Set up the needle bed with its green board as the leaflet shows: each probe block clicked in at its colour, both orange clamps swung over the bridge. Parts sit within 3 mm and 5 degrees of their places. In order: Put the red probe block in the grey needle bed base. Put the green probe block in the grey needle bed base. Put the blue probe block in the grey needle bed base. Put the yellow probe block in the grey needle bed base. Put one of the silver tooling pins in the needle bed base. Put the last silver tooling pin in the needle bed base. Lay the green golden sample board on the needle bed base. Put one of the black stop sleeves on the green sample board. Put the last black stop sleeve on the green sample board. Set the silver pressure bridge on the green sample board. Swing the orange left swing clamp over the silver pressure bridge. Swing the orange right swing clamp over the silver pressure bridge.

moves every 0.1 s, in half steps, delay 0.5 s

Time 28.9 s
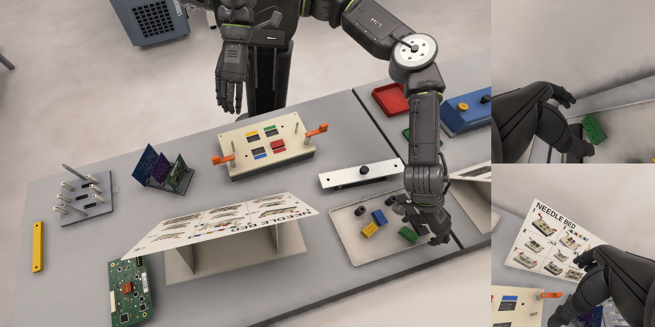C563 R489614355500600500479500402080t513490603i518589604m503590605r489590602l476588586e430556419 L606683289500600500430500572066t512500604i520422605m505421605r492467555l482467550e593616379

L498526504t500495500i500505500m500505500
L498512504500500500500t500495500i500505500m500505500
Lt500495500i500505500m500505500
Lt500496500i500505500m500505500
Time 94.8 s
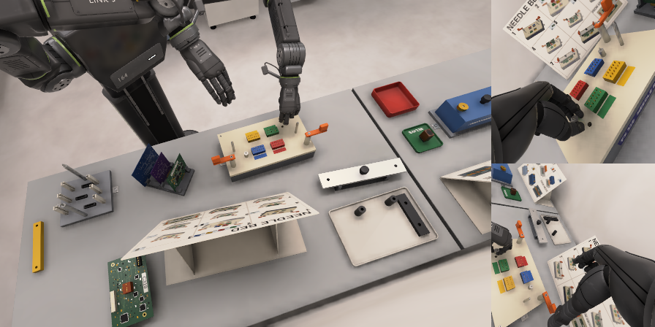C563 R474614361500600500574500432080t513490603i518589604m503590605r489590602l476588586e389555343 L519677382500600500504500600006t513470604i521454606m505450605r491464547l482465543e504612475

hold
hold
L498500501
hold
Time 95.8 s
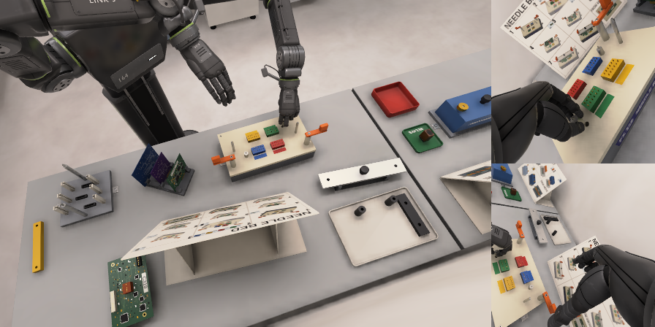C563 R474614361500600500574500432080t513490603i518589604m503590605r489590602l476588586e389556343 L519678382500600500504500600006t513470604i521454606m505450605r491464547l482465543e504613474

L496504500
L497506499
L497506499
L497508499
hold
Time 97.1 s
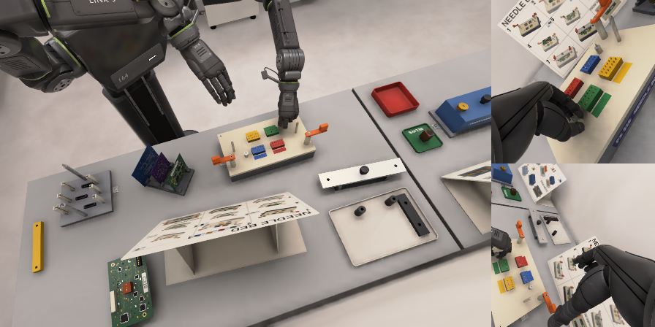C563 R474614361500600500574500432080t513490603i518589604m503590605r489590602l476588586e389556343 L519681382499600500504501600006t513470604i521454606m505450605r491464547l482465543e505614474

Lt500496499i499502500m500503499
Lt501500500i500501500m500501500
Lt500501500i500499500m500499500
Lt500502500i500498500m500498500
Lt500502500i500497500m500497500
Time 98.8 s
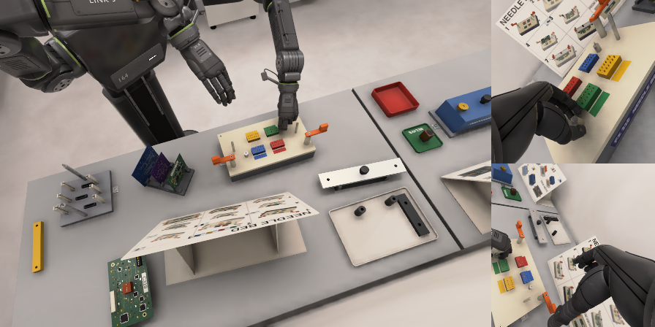C563 R474614361500600500574500432080t513490603i518589604m503590605r489590602l476588586e389556343 L519682382499600500504501600017t513475604i520446606m505446605r491466552l482467546e505615474

Ri501500500r500493501l500499501
Rm501500500r500468497l501483506
Ri502500500m502500500r501447476l505456499
Rr502453458l506447476
Rr502475461l504463460
Rr500495476
Rr500500490l500500485
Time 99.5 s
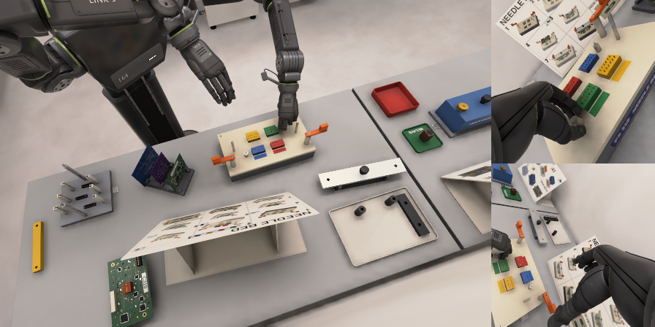C563 R474614361500600500574500432080t513490603i518589604m503590605r489589602l476588586e389556343 L519682382499600500504501600017t513475604i520446606m506446605r492466556l482468550e505615474

Rr500500495l501501495
R488500488t500505501i500492501m500494500 L497486499
R475500466500498500500t500511501i500486501m500489500 L495466499
R457502437500496500500t500511501i500486501m500488500l500500499 L484440488500494500500
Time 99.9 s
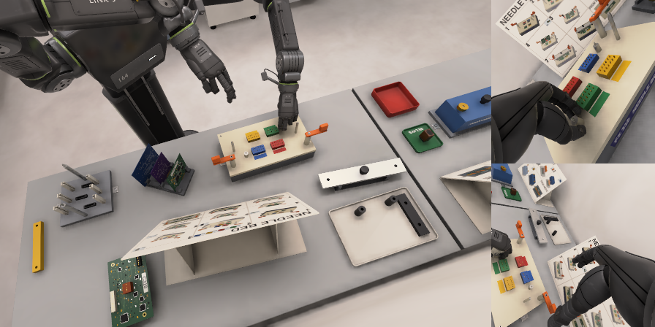C563 R474614361500600500574500432080t513490603i520589604m505590605r491534566l482533568e389556343 L519682382499600500504501600017t513475604i520446606m506446605r492466556l482468550e505615474

R439504411500490500500t500513500i500489500m500488500e426518437 L469422474500484500500
R427506394500484500500t500512500i500495500m500488500e407528427 L454412460502474499500
R423506387500478500500t500505500i500496500m500495500e397540426 L445412453502466499500
R423506387500476500500t500506500i500496500m500495500e395552427 L443416454501462497500
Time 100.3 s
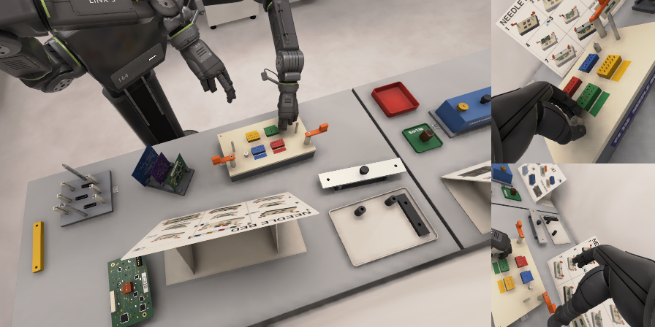C563 R474615361500600500574500432080t513490603i520587605m505589605r491534556l482533551e389556343 L519682382499600500504501600017t513475604i520446606m506446605r492466556l482468550e505614474

R425506386500474500500t500506500i500497500r500500499e396560436 L447426457499462498500
R425506386500474500500t501520497i499491499m500491498r500500498l500500498e399566445 L457438465499470498500
R426508388498474501500t500502500i500499500m500498500r500501500l501500500e405570456 L466454473500480500500
R426506388498474501500t500496500r500500501e413570465 L479470484
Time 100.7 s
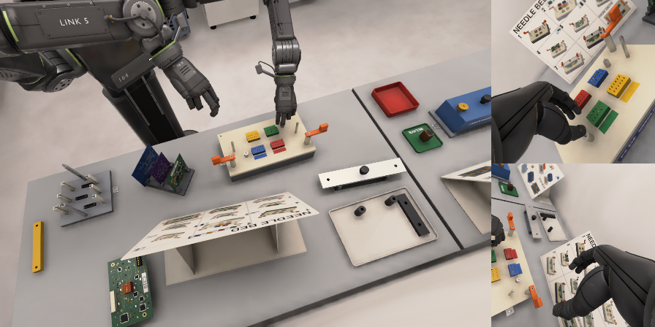C563 R465615347500600500577500437054t513505604i520572606m505573605r492534556l482533550e376558332 L515670378499600500496500600017t513475604i520446606m506446605r492466556l482468550e504609473

R426506388498472501500t499491501m500503501r500500501l500500501e422568474 L489484493
R426506388500472500500
R427506390500472500500
R427508390498474501500
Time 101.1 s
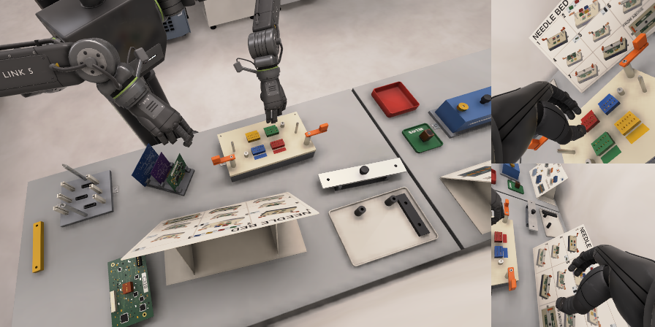C563 R452616326501600501586500450040t513515604i520567605m505567605r492534555l482533550e357569320 L506656370500600500474500597017t513475604i520446606m506446605r492466556l482468550e504600467

R426506388498474501500
R426506388498474501500e481532495
R427506390498472501500e494522494
R427508390498472501500e508514493
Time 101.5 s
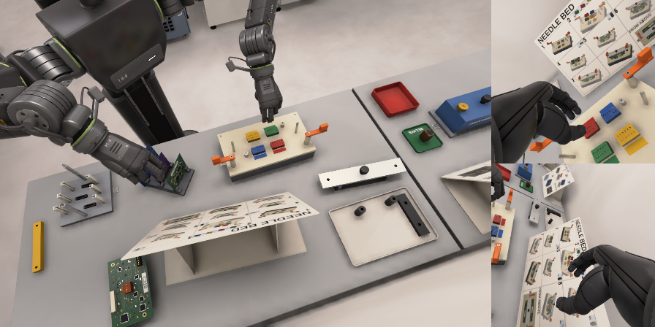C563 R438618305501600501594500465043t513512604i520567606m505567605r492534556l482533550e341581315 L503652368500600500470500595017t513475604i520446606m506446605r492466556l482468550e504598465

R428510392498472501500 L499500503
R431526397498474501500
R439550406498474501500
R452580426498474501500
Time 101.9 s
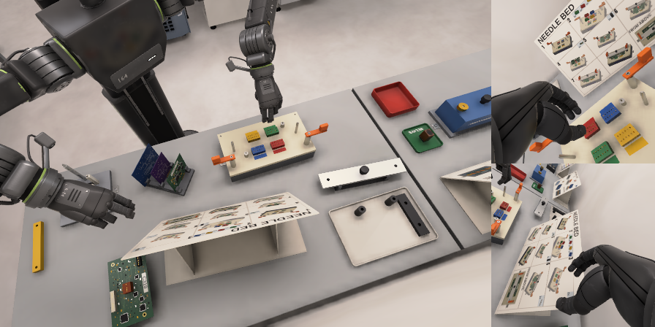C563 R425619285501600501598500481043t512511604i520567606m505567605r492534556l482533550e334591313 L503652368500600500470500595017t513475604i520446606m506446605r492466556l482468550e504598465

R467606452497472502500
R483622475497472502500e530540487
R492630491498472501500e530544487
R497632499497474499500e528550488
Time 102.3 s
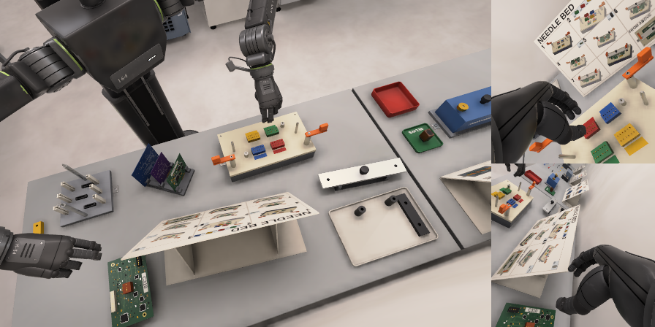C563 R412622265500600501600500498043t512511604i520567606m505567605r492534556l482533550e336594312 L503652368500600500470500595017t513475604i520446606m506446605r492466556l482468550e504598465

R500634504497478499500e530556487
R499626505498482501500e532554491
R500614504500488500500e534550494
R500594504e530542496
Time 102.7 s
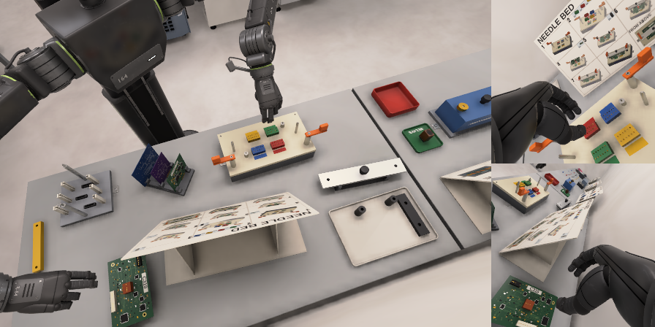C563 R405639254500600501599500515043t512511604i520567606m505567605r492534556l482533550e342601309 L503652368500600500470500595017t513475604i520446606m506446605r492466556l482468550e504598465

R499570503
R498544504
R498520504
hold
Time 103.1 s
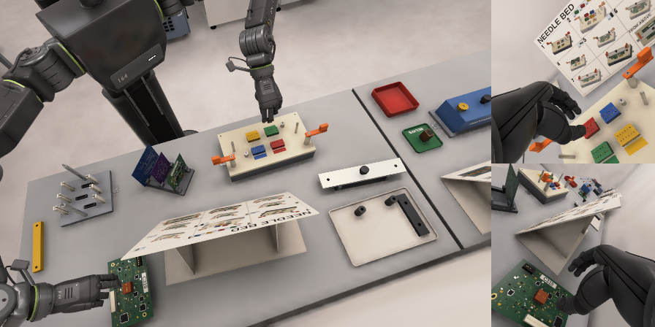C563 R405663253500600500595500530043t512511604i520567606m505567605r492534556l482533550e347610307 L503652368500600500470500595017t513475604i520446606m506446605r492466556l482468550e504598465

hold
hold
hold
hold
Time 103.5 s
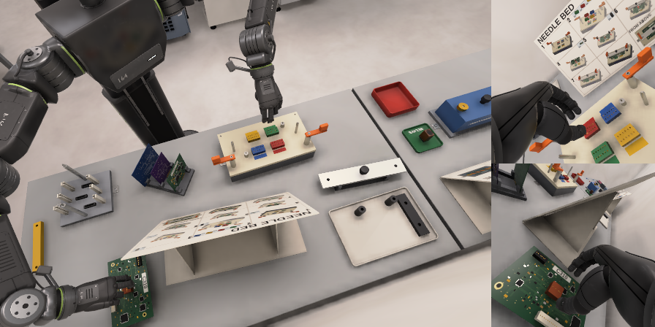C563 R405678253500600501595499532043t512511604i520567606m505567605r492534556l482533550e350616306 L503652368500600500470500595017t513475604i520446606m506446605r492466556l482468550e504598465

R499496505 L500500504
hold
R499496505
R500496504 L500498504
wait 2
R501514502498498501500t500503500i500497500m500497500
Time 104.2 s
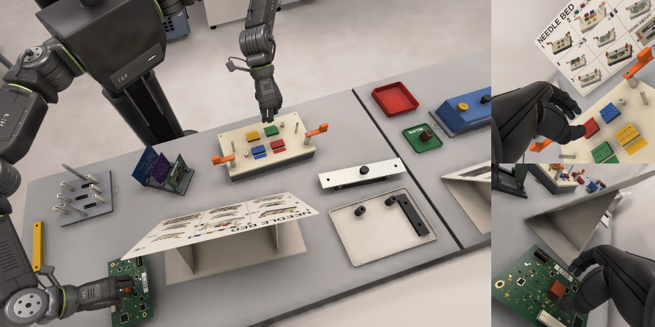C563 R405679253500600500595500532043t512511604i520567606m505567605r492534556l482533550e350616306 L503652368500600500470500595017t513475604i520446606m506446605r492466556l482468550e504598465

R503530501t500506500i500495500m500495500
R504542500i500495500m500495500
R503544501t500505500i500494500m500495500
R501536502t500504500i500494500m500495500
R499524503t500504500i500494500m500495500
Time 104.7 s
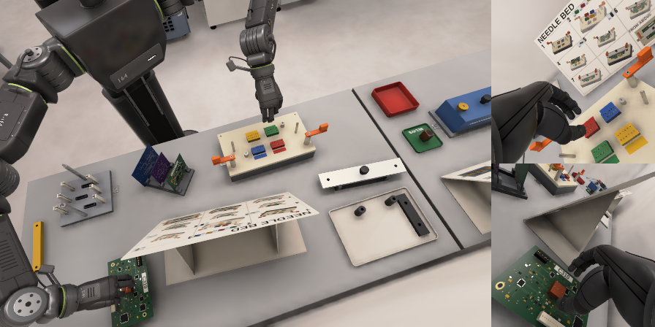C563 R405678254500600500595500532043t512511604i520567606m505567605r492534556l482533550e350616306 L503652368500600500470500595017t513475604i520446606m506446605r492466556l482468550e504598465

R499510503t500504500i500494500m500495500
Rt500504500i500494500m500495500
Rt500504500i500494500m500495500
Rt500504500i500499500m500495500
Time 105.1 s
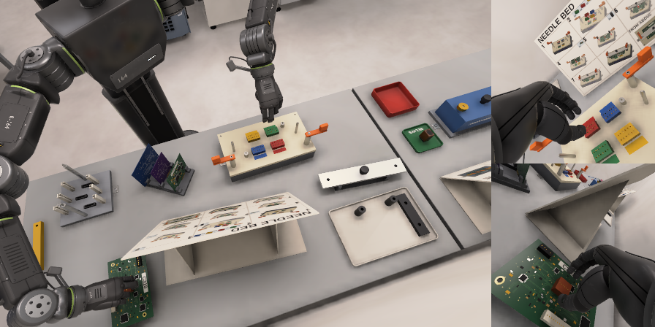C563 R406685253500600500594500533032t513517604i520562606m505562605r492534556l482533550e353620306 L503652368500600500470500595017t513475604i520446606m506446605r492466556l482468550e504598465

Rt500499500m500495500
Rt500505499i500495499m500498499
Rt501510497i499492498m500496498r500500498l500500498
Rt501517495i499491497m500495497l501500498
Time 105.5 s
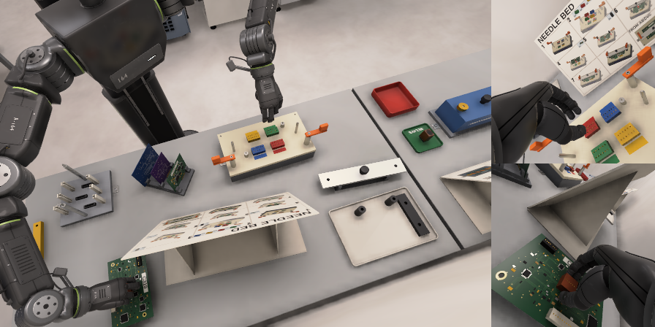C563 R406688253500600500594500533021t513521605i520555606m505556605r492534556l482533550e355622306 L503652368500600500470500595017t513475604i520446606m506446605r492466556l482468550e504598465

Rr500500497
R500498504i499491497m500494497l501501498
R500498504r500500498l501500498
R500496504r500500498
R499486503t502515496r500500498l500500498
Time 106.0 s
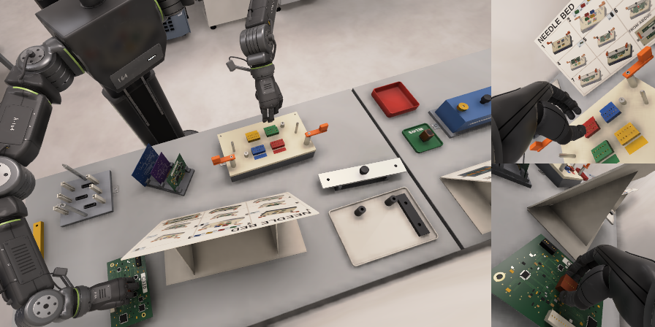C563 R406688253500600500594500533018t513522605i520553606m505553605r492534555l482533550e355622306 L503652368500600500470500595017t513475604i520446606m506446605r492466556l482468550e504598465

R499474503
R499452503r500500498l500500498
R500430504
R500404504500502500500r500501498l500500498
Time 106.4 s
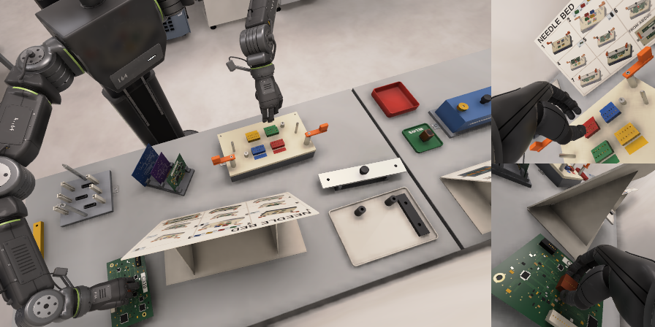C563 R406688253500600500594500533017t512523604i520552605m506553605r492534552l483533547e355622306 L503652368500600500470500595017t513475604i520446606m506446605r492466556l482468550e504598465

R499386505500506500500
R499374505500510500500
R498370504500514500500
R499366503500518500500t503516496r500501499l500501500
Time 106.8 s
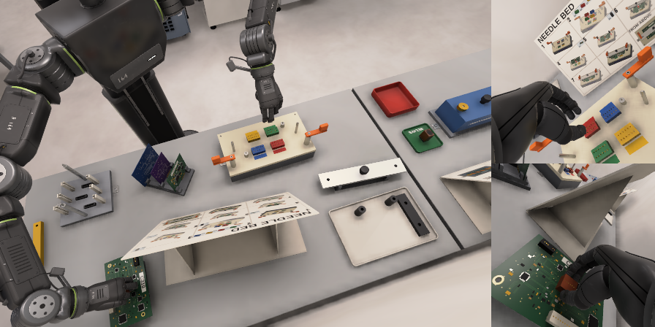C563 R406685253500600500594500533017t512523604i521552605m506553605r492533550l482533545e353620306 L503652368500600500470500595017t513475604i520446606m506446605r492466556l482468550e504598465

R499366503500522500500e487446505
R500366504500522500500e492448507
R503366510500522500500e494448510
R510372524500522500500r499501499l500501499e489450513
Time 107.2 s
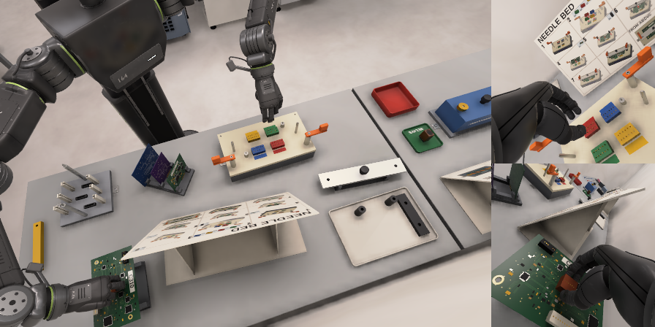C563 R406666253500600499595500530017t512523604i521552605m506553605r492534548l482533543e347612307 L503652368500600500470500595017t513475604i520446606m506446605r492466556l482468550e504598465

R516380544502522499500
R528406572502524499500
R537432596500524500500
R544462616500522500500
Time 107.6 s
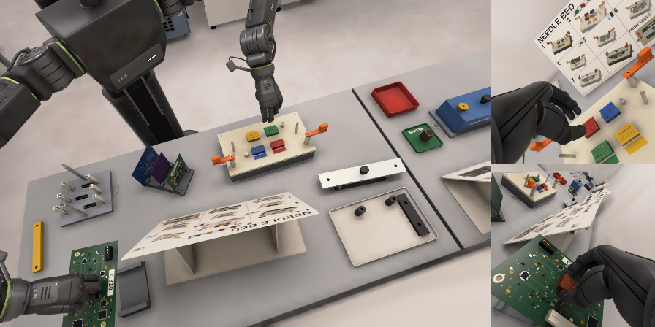C563 R406645253500600499598501520017t513523605i521552606m506553605r492535548l482534543e343603308 L503652368500600500470500595017t513475604i520446606m506446605r492466556l482468550e504598465

R548482622500522500500
R550496626502522499500e472496512
R550500626502522499500e484490509
R551500628502522499500e497482506
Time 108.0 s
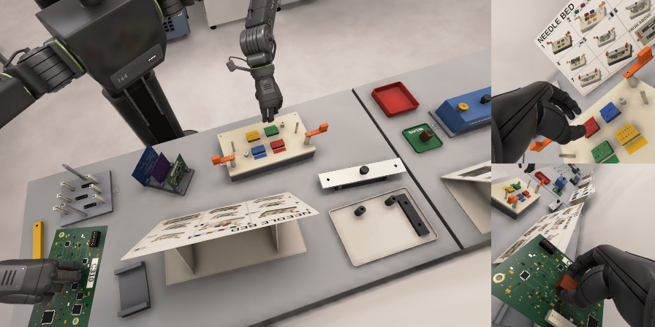C563 R408621259500600500600500504017t513523605i521552606m506553605r491536547l481535542e338595311 L503652368500600500470500595017t513475604i520446606m506446605r492466556l482468550e504598465

R551500628502520499500e511476503
R550500626502520499500e522468501
R550500626502522499500e532460502
R550500626502522499500e543452503
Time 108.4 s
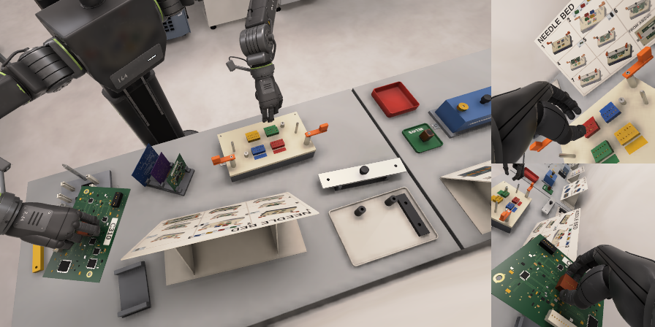C563 R417617280499600499599501489017t513523605i521552606m506553605r491536547l481535542e331594313 L503652368500600500470500595017t513475604i520446606m506446605r492466556l482468550e504598465

R550500626502522499500e557444506
R550498626502522499500e569434511
R547498625502522499500e578428519
R547498625502522499500
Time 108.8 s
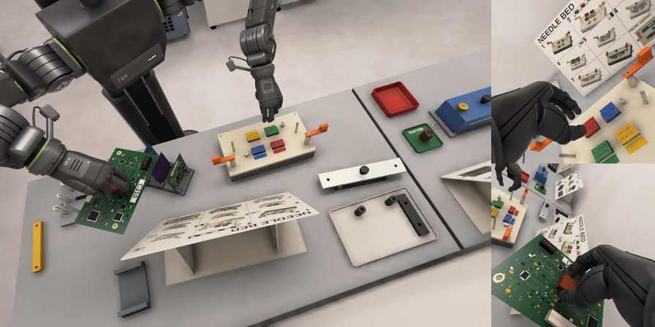C563 R426617302499600499597500476017t513523605i521552606m506553605r491536547l481535542e331590314 L503652368500600500470500595017t513475604i520446606m506446605r492466556l482468550e504598465

R549500624502522499500
R549506624502522499500
R547518621502522499500e612434557
R541544606502522499500e612448557
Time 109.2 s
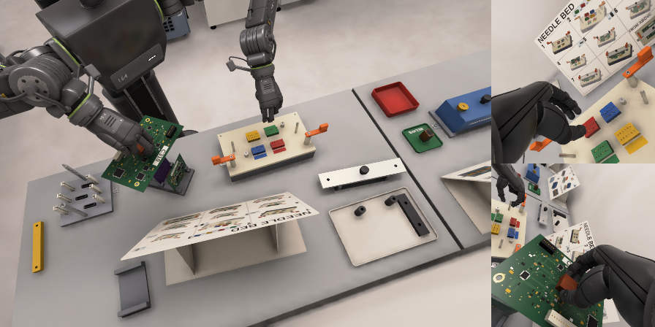C563 R435617324500600499593500462017t513523605i521552606m506553605r491536547l481535542e340580316 L503652368500600500470500595017t513475604i520446606m506446605r492466556l482468550e504598465

R532574588502522499500e610468554
R522602557502520499500
R509616532502518499500
R503614512501514497500
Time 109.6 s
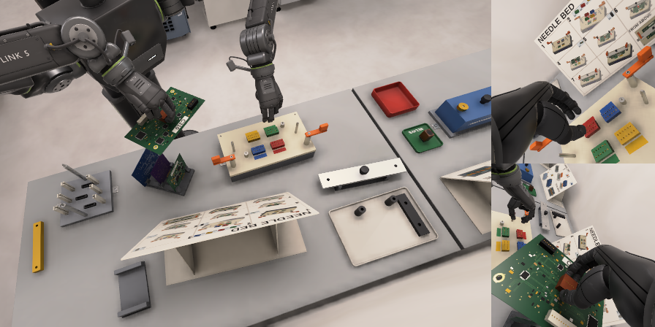C563 R444617347500600500586500450017t513523605i521552606m506553605r491536547l481535542e358567322 L503652369500600500470500595017t513475604i520446606m506446605r492466556l482468550e504598465

R498602504
R497578502499504498500e548530500
R496556500500502500500e535522500
R496530500
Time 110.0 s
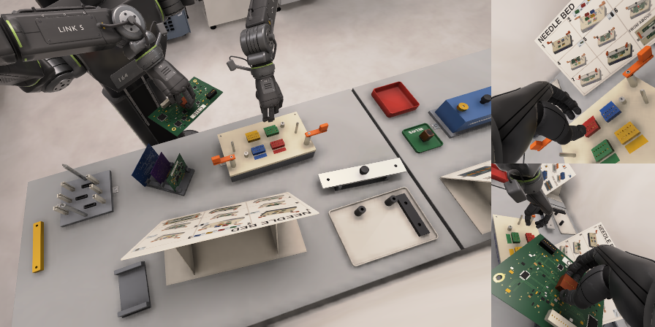C563 R451629363499600500579500438017t513523605i521552606m506553605r491536547l481535542e377560331 L504653369500600500470500595017t513475604i520446606m506446605r492466556l482468550e504598465

hold
hold
hold
hold
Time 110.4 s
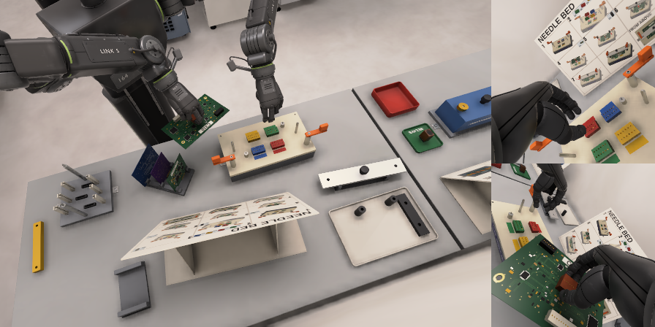C563 R452648365500600500574500433017t513523605i521552606m506553605r491536547l481535542e390566332 L504653369500600500470500595017t513475604i520446606m506446605r492466556l482468550e504598465

Rt502516495m499495498
R497498499
R496500498
hold
hold
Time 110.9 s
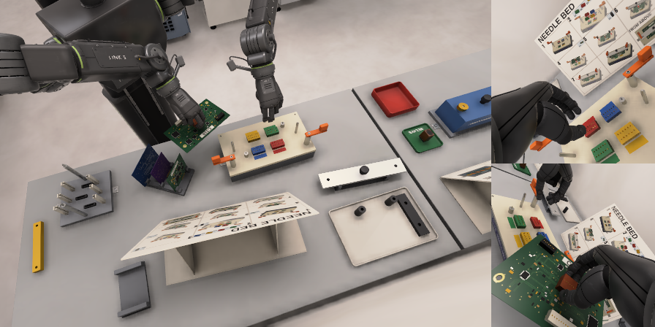C563 R452652365500600500574500433017t513523605i521552606m506553605r491536547l481535542e392567332 L504653369500600500470500595017t513475604i520446606m506446605r492466556l482468550e504598465

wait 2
B501505497
B504512490
B506521483
B509530477
B512538471
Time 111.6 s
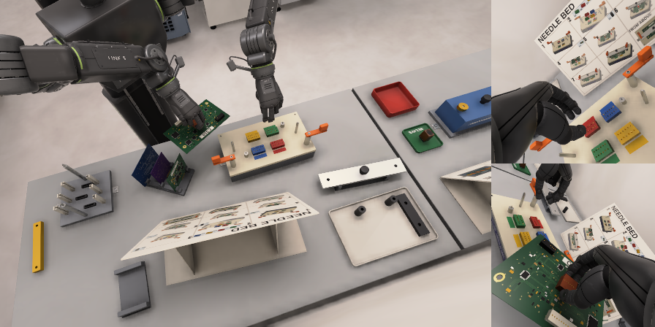C563 R452652364500600500574500433017t513523605i521552606m505553605r491536547l481535542e392567332 L504653369500600500470500595017t513475604i520446606m506446605r492466556l482468550e504598465

B514545466
B516550461
B518555457
B519559454
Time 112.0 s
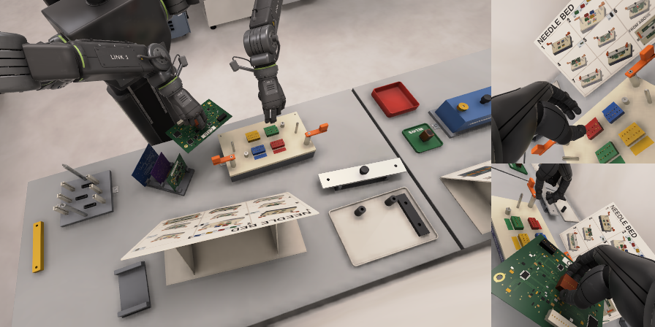C563 R454652365500600500572500430017t513523605i521552606m505553605r491536547l481535542e394567334 L506652367500600500473500596017t513475604i520446606m506446605r492466556l482468550e509598464

B520562452
R499498503 B520563451
B520563451
B520562452
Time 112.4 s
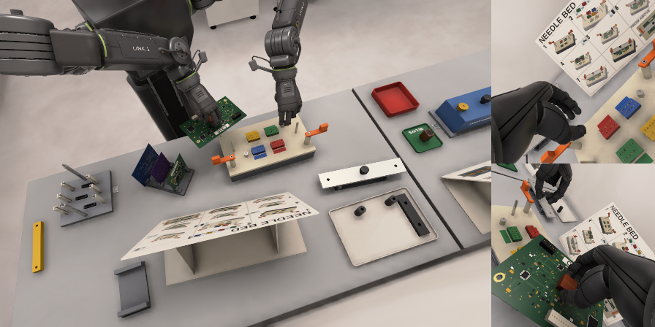C563 R466652368500600500564500423017t513523605i521552606m505553605r491536547l481535542e401567343 L517652365500600500484500599017t513475604i520446606m506446605r492466556l482468550e529598461

B520559454
B518555457
B516551461
B514545465
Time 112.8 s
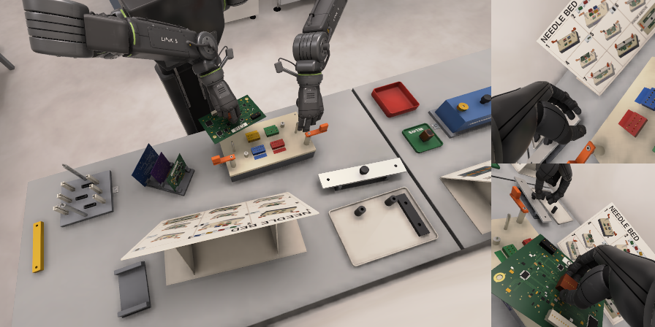C563 R480652369500600500552500414017t513523605i521552606m505553605r491536547l481535542e412567354 L531653359500600500499500600017t513475604i520446606m506446605r492466556l482468550e556598452

B512538470
B509531476
B507523483
B504514490
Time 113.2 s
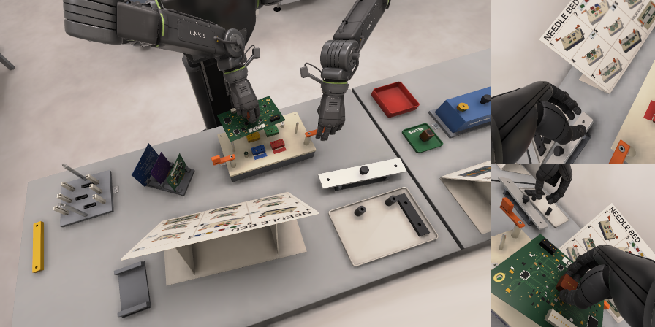C563 R494652369500600500540500408017t513523605i521552606m505553605r491536547l481535542e425567363 L543653351500600500512500599017t513475604i520446606m506446605r492466556l482468550e581598440

hold
hold
R495500503 B500500500
R498516501
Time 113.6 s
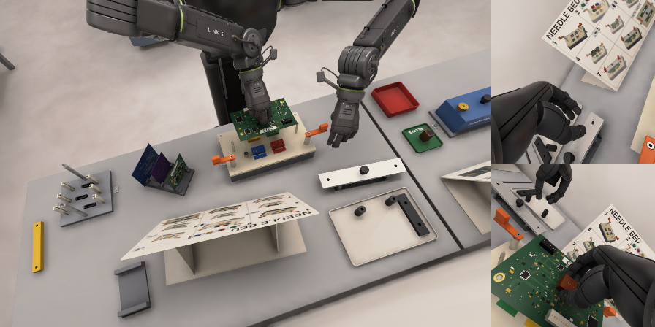C563 R503652367500600500532500405017t513523605i521552606m505553605r491536547l481535542e433567368 L550653346500600500521500598017t513475604i520446606m506446605r492466556l482468550e596598431

R502536499
R499560498
R495574499
R493576500e532548475
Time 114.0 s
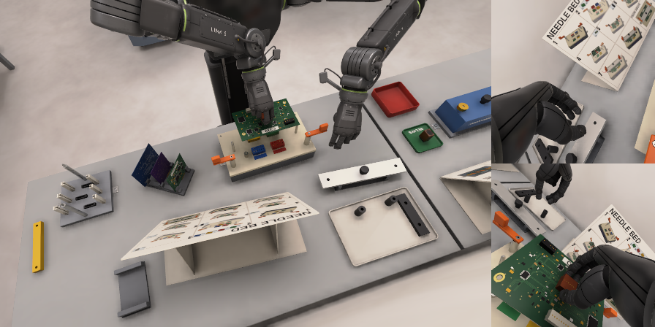C563 R503652367500600500531500405017t513523605i521552606m505553605r491536547l481535542e435567369 L550652345500600500522500598017t513475604i520446606m506446605r492466556l482468550e599598429

R493568500e529544478
R496552500i498490497m500495499e521536485
R497536502e514528487
R498518501e508516493
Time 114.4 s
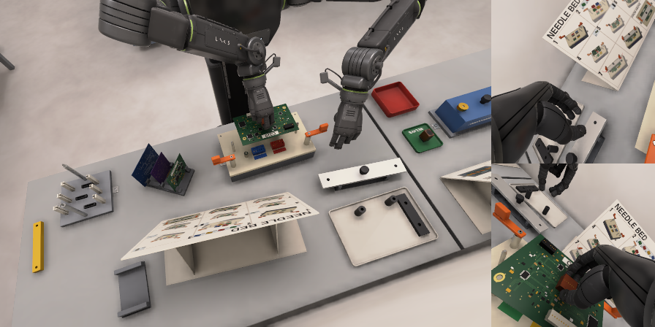C563 R504660367500600500531500405017t513523605i521553606m505553605r491536547l481535542e438571367 L551653345500600500522500598017t513475604i520446606m506446605r492466556l482468550e599598429

Re502506496
hold
hold
R500500500497502499500
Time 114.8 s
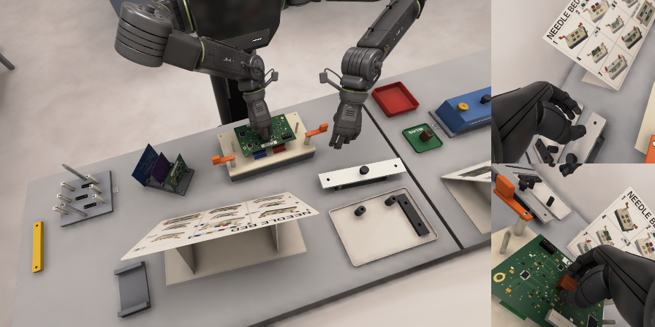C563 R503672366500600500530500405017t513523605i521553606m505553605r491536547l481535542e444579363 L551653345500600500522500598017t513475604i520446606m506446605r492466556l482468550e599598429

R501502497
R501504497497502499500
R500506500
R498508501
R497508502
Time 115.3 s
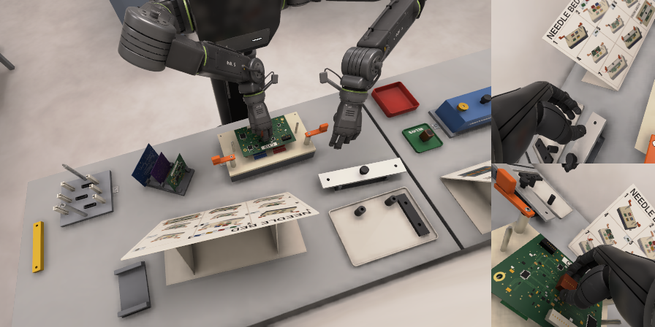C563 R503673366500600500530500405017t513523605i520553606m506553606r491536547l481535542e445581362 L551653345500600500522500598017t513475604i520446606m506446605r492466556l482468550e599598429

R497510502
R498510501
R498510501
R498510501
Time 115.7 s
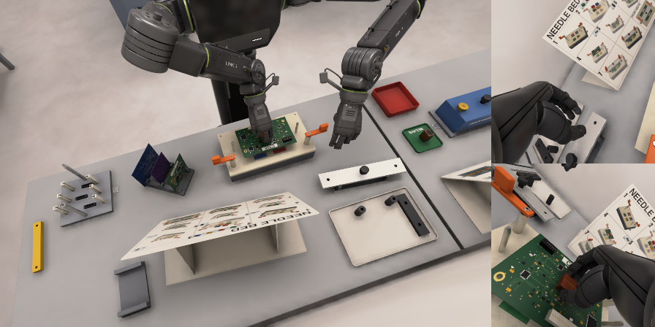C563 R504674366500600499529499404017t513523605i520553606m506553606r491536547l481535542e446582362 L551653345500600500522500598017t513475604i520446606m506446605r492466556l482468550e599598429

hold
hold
hold
hold
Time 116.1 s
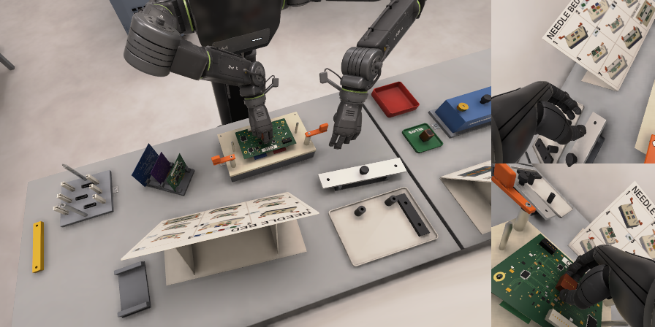C563 R504676366500600499529499404017t513523605i520553606m506553606r491536547l481535542e446583361 L551653345500600500522500598017t513475604i520446606m506446605r492466556l482468550e599598429

R498500504t501508498i499495499m500497499
Rt500499500i500499500m500499500
Ri500501500m500501500
R498500501t500498500i500502500m500502500
Ri500502500m500503500
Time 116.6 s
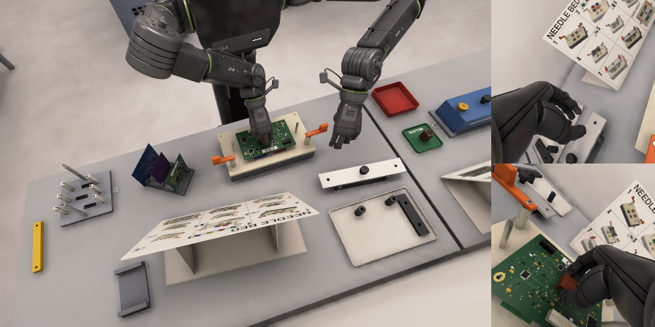C563 R504678366500600499529499404017t513523605i520553606m506553606r491536547l481535542e447585361 L551653345500600500522500598017t513475604i520446606m506446605r492466556l482468550e599598429

Rt500498500i500503500m500503500
Rt500492500i500509500m500508500r500499503l500499503
Rt500493500i499509499m500508499l500499502
Rt500495500i499506499m500506499r500498506l501498505
Rt500499500l500499502
